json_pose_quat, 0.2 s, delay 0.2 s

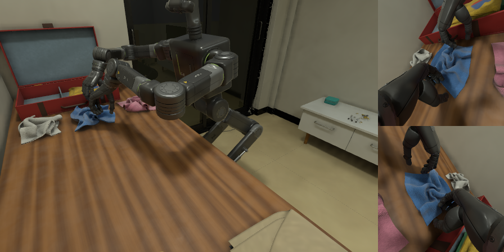R 509 -223 61, -1 0 -100, 83 56 0, 34, tips 15 22 124, 21 71 126, 4 71 125, -13 72 122, -28 74 109. L 512 -55 61, 0 0 -100, -75 67 0, 34, tips 15 -22 124, 21 -71 126, 4 -71 125, -12 -72 122, -28 -74 109. Base. Camera 652 851 471, -47 -72 -51, -84 54 0
{"right": {"position": [0.509, -0.223, 0.061], "rotation": [0.003, -0.470, -0.883, 0.001], "gripper": 0.034, "thumb": [0.015, 0.022, 0.124], "index": [0.021, 0.071, 0.126], "middle": [0.004, 0.071, 0.125], "ring": [-0.013, 0.072, 0.122], "little": [-0.028, 0.074, 0.109]}, "left": {"position": [0.512, -0.055, 0.061], "rotation": [0.000, -0.408, 0.913, 0.001], "gripper": 0.034, "thumb": [0.015, -0.022, 0.124], "index": [0.021, -0.071, 0.126], "middle": [0.004, -0.071, 0.125], "ring": [-0.012, -0.072, 0.122], "little": [-0.028, -0.074, 0.109]}, "base": [0.000, 0.000, 0.000]}

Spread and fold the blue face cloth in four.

{"right": {"position": [0.510, -0.223, 0.056], "rotation": [-0.001, -0.466, -0.885, 0.001]}, "left": {"position": [0.511, -0.054, 0.057], "rotation": [0.000, -0.412, 0.911, 0.002], "index": [0.021, -0.071, 0.125], "little": [-0.027, -0.074, 0.109]}}
